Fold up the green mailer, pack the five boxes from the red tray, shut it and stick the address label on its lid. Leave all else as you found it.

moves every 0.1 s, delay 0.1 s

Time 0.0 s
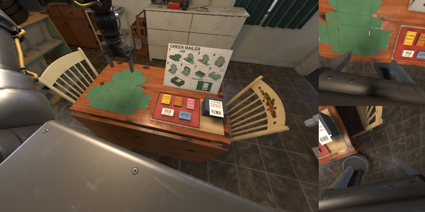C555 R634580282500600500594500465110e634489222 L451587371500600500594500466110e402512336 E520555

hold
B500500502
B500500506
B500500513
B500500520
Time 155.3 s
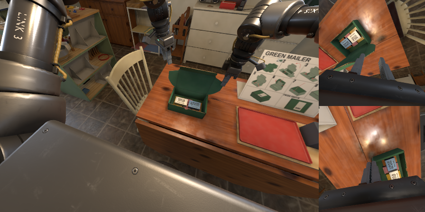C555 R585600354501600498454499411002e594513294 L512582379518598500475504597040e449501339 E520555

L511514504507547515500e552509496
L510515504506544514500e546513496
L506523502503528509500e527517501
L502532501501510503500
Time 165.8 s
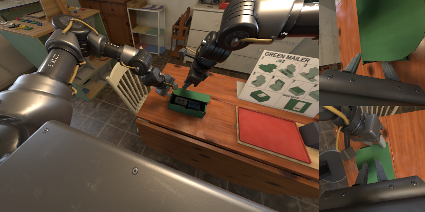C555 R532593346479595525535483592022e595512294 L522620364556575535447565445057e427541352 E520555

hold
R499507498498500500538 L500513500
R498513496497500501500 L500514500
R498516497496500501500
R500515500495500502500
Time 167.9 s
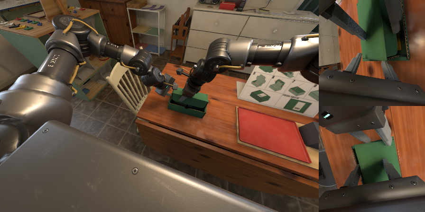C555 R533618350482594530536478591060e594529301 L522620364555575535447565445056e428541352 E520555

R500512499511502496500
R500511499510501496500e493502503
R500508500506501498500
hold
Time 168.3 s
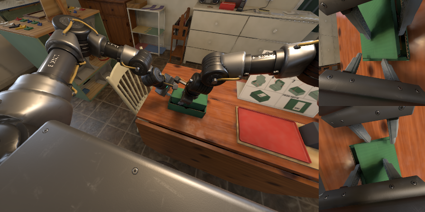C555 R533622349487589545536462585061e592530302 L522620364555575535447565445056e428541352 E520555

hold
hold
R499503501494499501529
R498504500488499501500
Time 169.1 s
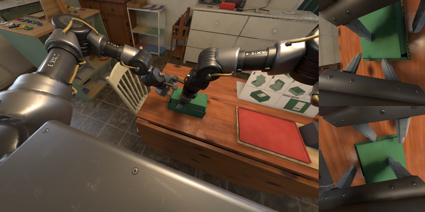C555 R531623346488597523535483592090e587529303 L522620364555576535447564445058e428540352 E520555

R497506493485499495500 L484479506499500501500
R498505495487500495500 L471475511498499502500
R498505496489500494500 L470481509494496503500
R498507497491500494500 L477489506490493505500e492480494
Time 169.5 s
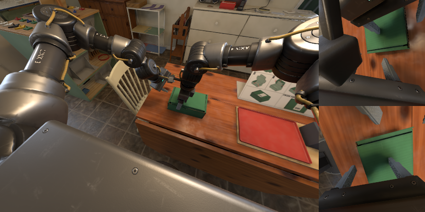C555 R531625344497600505534497594090e577530305 L513611367552579533447560440059e419533349 E520555

R499509499494500496500 L484495504487491506500
R501510500 L487496502485489507500
R501507500 L486496501485489507500
L486496501485489507500
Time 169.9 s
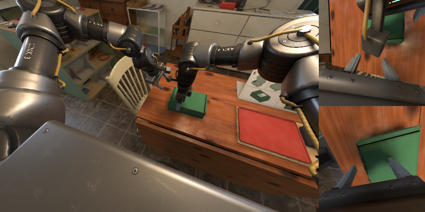C555 R530626344500600501534499594089e572531306 L506609368541588523453542423059e420527348 E520555

L486497501485489507500
L488497501486490506500
L492498501492494504500
L497500501497498502500
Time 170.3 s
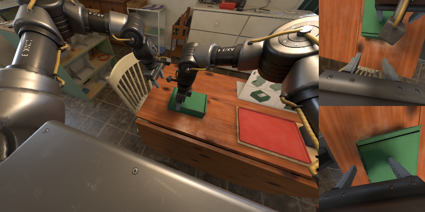C555 R530626344501600501534499594089e572531306 L501607368531594511461523411059e422524347 E520555

hold
hold
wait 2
L501501502
L501502502
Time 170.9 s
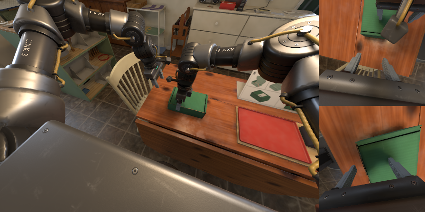C555 R530626344501600501534499594089e572531306 L501607368531595511461523411059e422524348 E520555

hold
hold
hold
R501493500499500500460
R505481500500500500460e504482495
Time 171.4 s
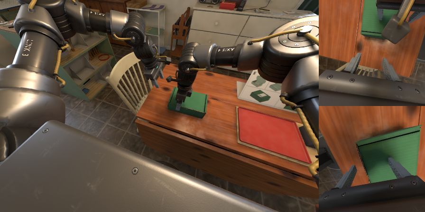C555 R530626344501600501534499594090e572530305 L501608368531595511461523411059e422524347 E520555

R525472496504499501460
R546471489507498501500
R558474485510497502460
R562478485510497502470
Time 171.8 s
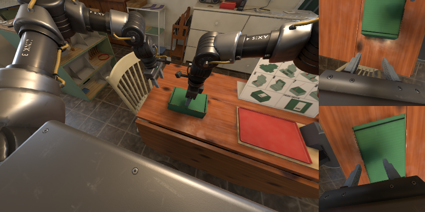C555 R546614340499599510532490594049e591520298 L501607368531594511461523411059e422524347 E520555

R562484484510497501500e566485464
R562490483510498501500e563490460
R562494482510498501500e564498455 L499500500
R563495481511497502500e563505449
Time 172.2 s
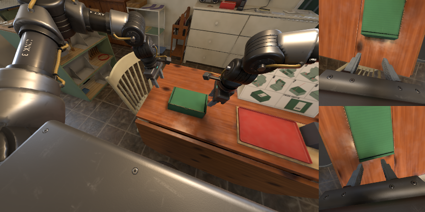C555 R573609333497597525529477593036e619516281 L501608368531594510461523411059e422524347 E520555

R565495481511497501500e560508442
R563495481510497501500e554512438
R562495482510498501500e549516434
R563495481511498501500e545522428
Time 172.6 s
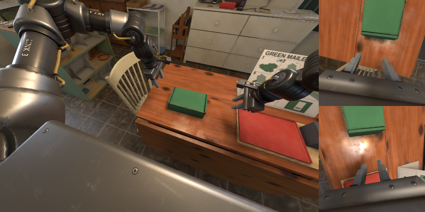C555 R599607325494591540526463589030e642520255 L501607368531595510461523411059e422524347 E520555

R562496480511497501500e537525426
R562497478511497502500e530529422
R560499474511498502500
R556502469511498501500
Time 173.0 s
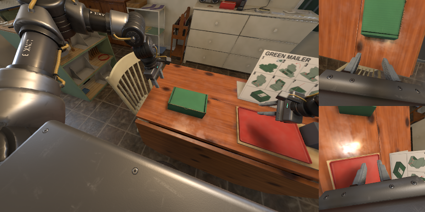C555 R625606316489584554524450583030e655533223 L501608368531595510461523411059e422524347 E520555

R555503466511497501500
R555504464510497501500
R555504464510498501500
R555504464511498501500
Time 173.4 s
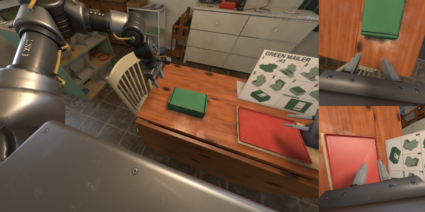C555 R648607301486574565522438575030e655548194 L501608368531595511461523411059e422524347 E520555

R555504464511497501500
R554504464511497501500
R554505465510498501500
R555507467510498501500
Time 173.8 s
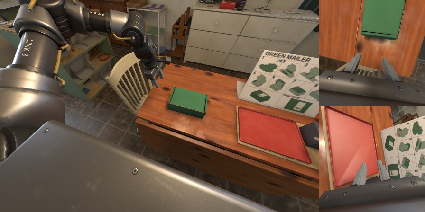C555 R671609286482563576520427565030e651556179 L501608368531595511461523411059e422524347 E520555

R556511468510498501500
R553514472510498501500
R536510482507498501500
R519506491504499500500
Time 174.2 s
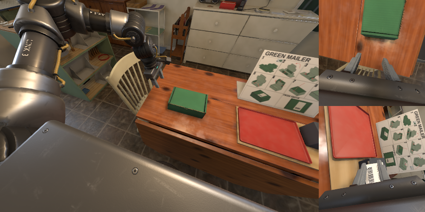C555 R692613274478552583519419556030e652555182 L501608368531595511461523411059e422524347 E520555

R509502496
R507502496501500500500
R508502496502500500500
R509503496
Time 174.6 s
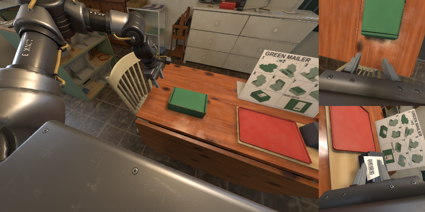C555 R696614272478550584519418554030e653555184 L501608368531595511461523411059e422524347 E520555

R509503496501500501500
R509503496502500501500
R509502496502500500500
R508502495502500500500
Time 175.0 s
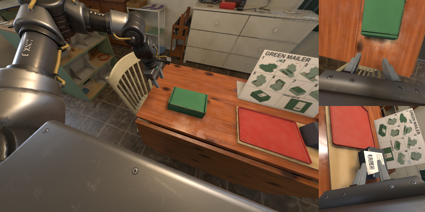C555 R700616270477548585519417552030e654555187 L501608368531595511461523411059e422524347 E520555

R511500496502500500500
R511501496
R506503496501499500500
R501503497
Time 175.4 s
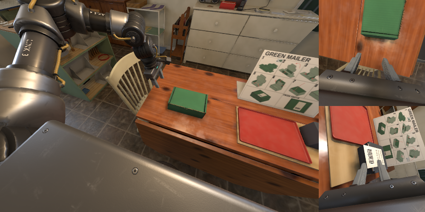C555 R704617269477546585519416551030e655557192 L501608368531595511461523411059e422524347 E520555

hold
hold
hold
hold
hold
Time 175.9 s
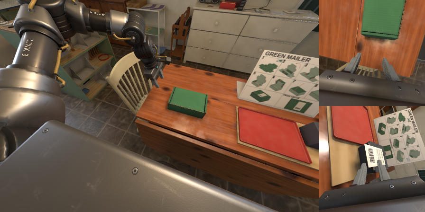C555 R703617268476546586519416550030e655558192 L501608368531595511461523411059e422524347 E520555

R499500499
R499499498
R499499498
hold
hold
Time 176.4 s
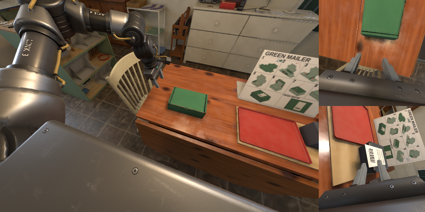C555 R703617268476546586519416550030e655557191 L501608368531595511461523411059e422524347 E520555

R498497501
R494496502
R492495503
R491497503
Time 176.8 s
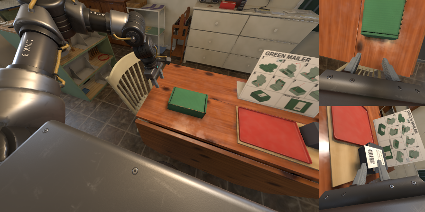C555 R702616268476545586519415550030e654555188 L501608368531595510461523411059e422524347 E520555

R490497503500500500500
R491497504
R480497515
R464498533
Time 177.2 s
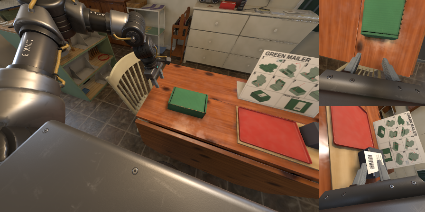C555 R697614270477545586519415550030e652555183 L501608368531595510461523411059e422524347 E520555

R453498544
R451499546
R451499547
R451498547
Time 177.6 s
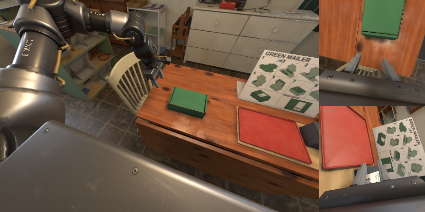C555 R678614288476546586519415550030e653554184 L501608368531595510461523411059e422524347 E520555

R452498546
R452499546
R451499547501500500500
R451498546
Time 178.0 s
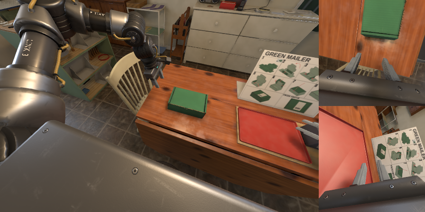C555 R658614308476545586519415550030e656553195 L501608368531595511461523411059e422524347 E520555

R451499546
R451499546
R454501548
R460506547e498502556
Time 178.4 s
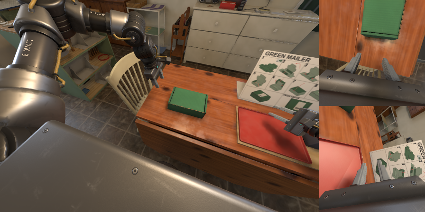C555 R638613328476545586519415549030e657553214 L501608368531595511461523411059e422524347 E520555

R473506535e497502542
R489504515e498501519
hold
R501498499
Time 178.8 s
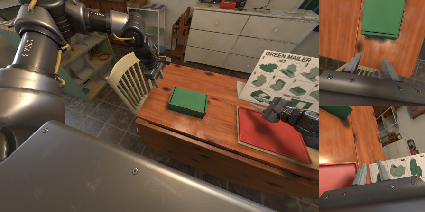C555 R628616339477545586519415550030e657554225 L501608368531595510461522411059e422524347 E520555

hold
hold
hold
R500499500
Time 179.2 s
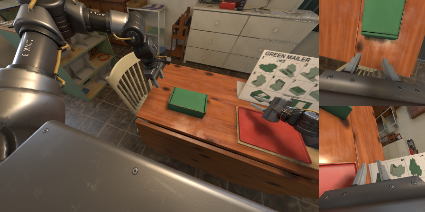C555 R629615339477545586519415549030e657554225 L501608368531595510461523411059e422524347 E520555

R500499500
hold
hold
E496500
R500500500 E477500
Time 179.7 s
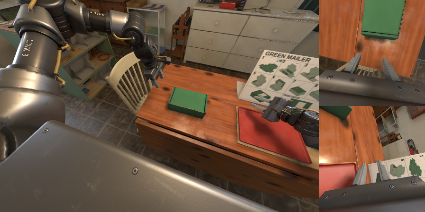C555 R628615340476545586519415549030e657554226 L501608368531595511461523411059e422524347 E520555

E446500
E412500
E386500
E377500
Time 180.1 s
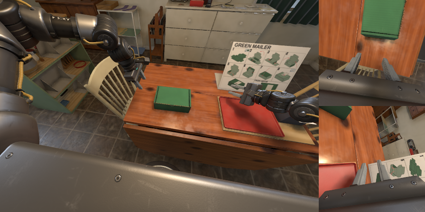C555 R589615374451545575503415553030e651554274 L458608362526595520491523403059e390524317 E502555

E385500
E410500
E446500
hold
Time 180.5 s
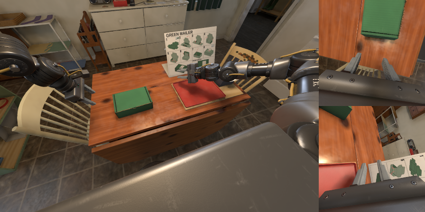C555 R521615398424545548481415549030e619554333 L408608333516595529532523408059e364524264 E478555

hold
hold
hold
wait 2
R525495496
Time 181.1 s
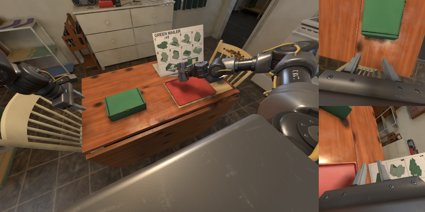C555 R516615399423545545479415548030e616554336 L405608330515595529534523409059e363524260 E476555

R550490491
R562488490
R563489492
R562492494
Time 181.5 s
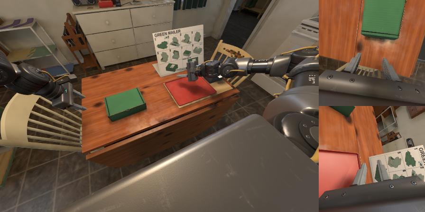C555 R535611396423545546479415548030e631553321 L405608330515595529534523409059e363524260 E476555

R562494495
R563494496
R563494496
R562496497
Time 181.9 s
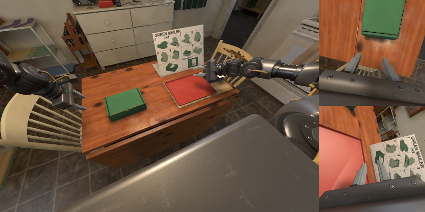C555 R562609393423545546479415548030e642554305 L405608330515595529534523409059e363524260 E476555

R561498499
R561501501e507504485
R562504503e504504491
R561506504e501502499
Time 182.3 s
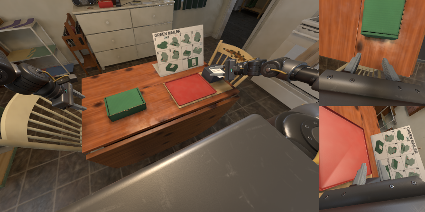C555 R588608393423545545479415548030e645555298 L405608330515595529534523409059e363524260 E476555

R561508505e498500506
R561508506
R556508506
R535508506
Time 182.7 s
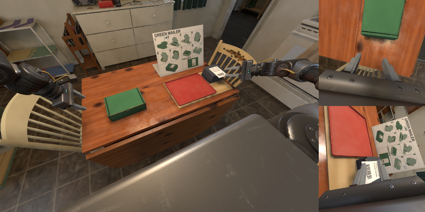C555 R614611395423545545479415548030e643555302 L405608330515595529534523409059e363524260 E476555

R512508506
R501508507500501500500
R499508506
R499507505
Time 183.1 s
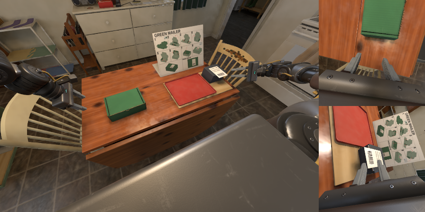C555 R620614398423545546479415549030e641555307 L405608330515595529534523409059e363524260 E476555

R498506505
R498506503
R499504501
R499501500
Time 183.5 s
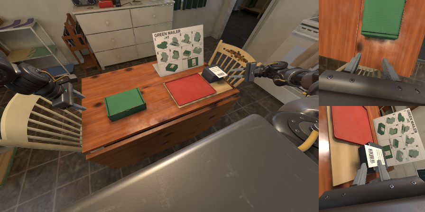C555 R620617399423545546479415549030e638558311 L405608330515595529534523409059e363524260 E476555

hold
hold
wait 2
R501500499
hold
